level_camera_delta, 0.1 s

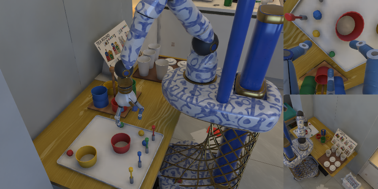R -77 704 773, -1 100 1, -100 -1 5, 97, tips 0 -57 147, 49 28 147, -49 28 147. Base. Camera 1558, -1 60 80, 100 1 0

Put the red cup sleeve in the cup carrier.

R485508457499500501501t500500500i500500500m499500500 B500500500
